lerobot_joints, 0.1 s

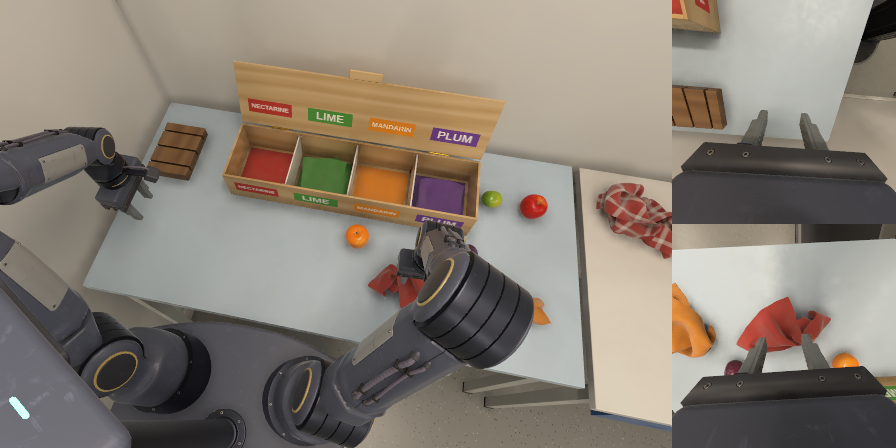R joints 7 18 -16 121 -24 36 -6, 350 -336 121, 1 0 -100, -4 100 0, 50. L joints -21 18 -39 112 -11 48 80, 391 313 182, 0 0 -100, -100 1 0, 46. Torso joints 566. Base. Camera 40 -208 1003, 42 8 -90, 18 -98 0
{"right_j1.pos": 7.2, "right_j2.pos": 17.7, "right_j3.pos": -15.9, "right_j4.pos": 121.1, "right_j5.pos": -23.6, "right_j6.pos": 35.9, "right_j7.pos": -5.7, "right_grip.pos": 45, "left_j1.pos": -21.1, "left_j2.pos": 17.9, "left_j3.pos": -38.8, "left_j4.pos": 112.1, "left_j5.pos": -10.7, "left_j6.pos": 48.5, "left_j7.pos": 80.2, "left_grip.pos": 42, "t1.pos": 566.3, "forward.pos": 0.0, "left.pos": 0.0, "turn_left.pos": 0.0}

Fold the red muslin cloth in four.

{"right_j1.pos": 8.4, "right_j2.pos": 17.0, "right_j3.pos": -14.9, "right_j4.pos": 122.3, "right_j5.pos": -24.6, "right_j6.pos": 35.6, "right_j7.pos": -11.1, "right_grip.pos": 36, "left_j1.pos": -21.1, "left_j2.pos": 17.9, "left_j3.pos": -38.8, "left_j4.pos": 112.1, "left_j5.pos": -10.7, "left_j6.pos": 48.5, "left_j7.pos": 80.2, "left_grip.pos": 42, "t1.pos": 566.3, "forward.pos": 0.0, "left.pos": 0.0, "turn_left.pos": 0.0}
